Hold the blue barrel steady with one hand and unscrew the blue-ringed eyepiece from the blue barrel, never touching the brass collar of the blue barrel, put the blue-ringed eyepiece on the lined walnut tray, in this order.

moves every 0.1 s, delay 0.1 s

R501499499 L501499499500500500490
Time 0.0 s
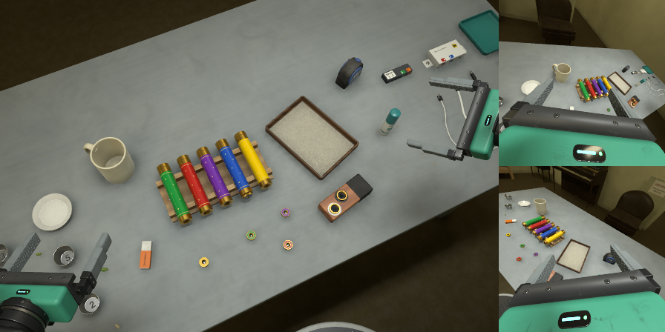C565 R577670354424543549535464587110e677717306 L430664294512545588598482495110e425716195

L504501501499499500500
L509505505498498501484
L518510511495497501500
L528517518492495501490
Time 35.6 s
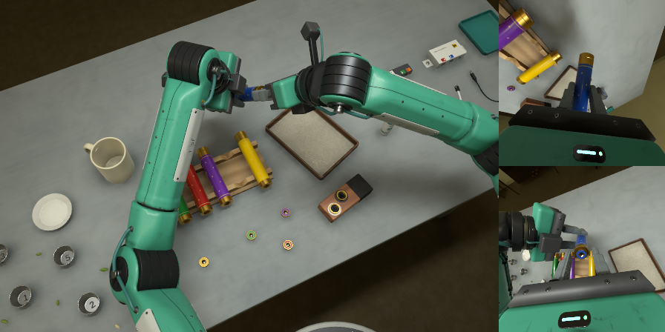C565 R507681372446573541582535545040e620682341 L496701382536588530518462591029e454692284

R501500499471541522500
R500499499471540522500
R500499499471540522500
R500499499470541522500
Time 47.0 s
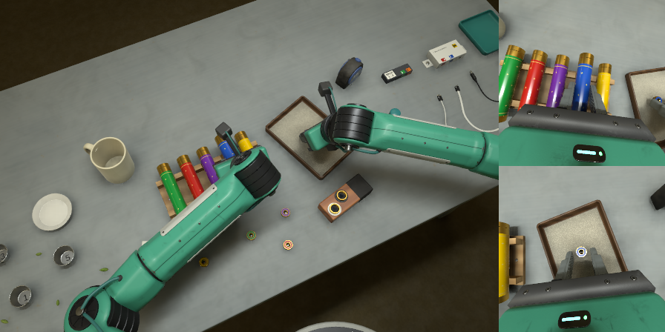C565 R537736379474587541584500554034e642695335 L489730357476582551590499543029e437699265

L500510499
R500498499 L500509499
R501493499 L501506499
R501485498 L501503499
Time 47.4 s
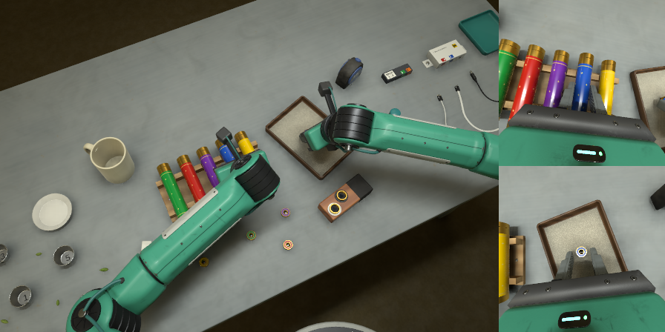C565 R537736379474587541584500554034e642695335 L489735357476582552590499543029e437701264

R502474496
R504466494 L500500499500500500510
R506462491
R506461489
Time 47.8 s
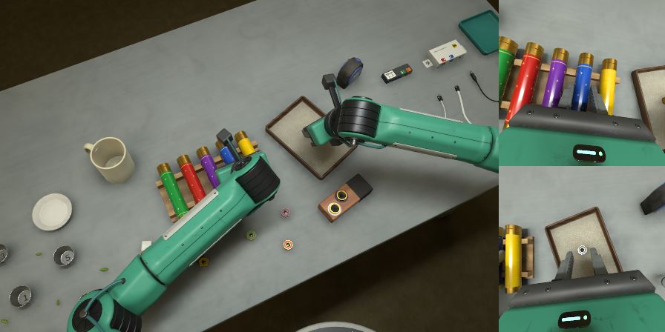C565 R538726378474587541584500554034e643691337 L490736357476582552590499543039e437701264

R506461489
R507464490500500500540
R505473492500500500540 L501496498
R503484494500500500535 L501493496
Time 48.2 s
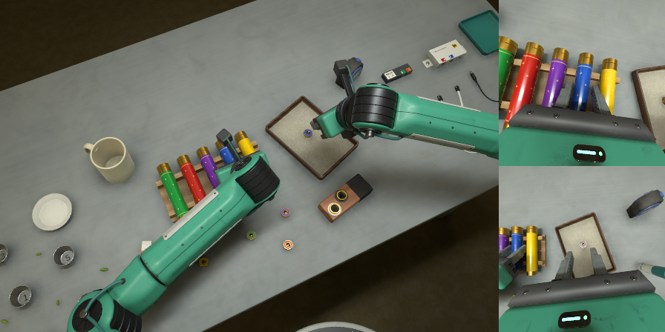C565 R541710374473587541584500554040e645684339 L489736357476582551590499543039e437701264

R501492497 L502489494
L504485492
L506478489
L506472487
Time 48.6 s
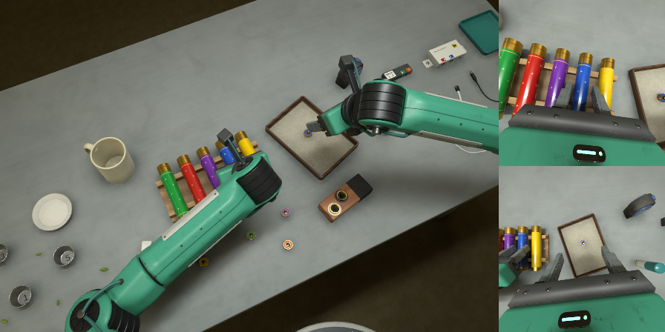C565 R542706372473587541584500554075e645683339 L490732355476582552590499543039e436700264

L507466484
L508463482e497484507
L508461481e494472509
L508464482500500500536e494471508
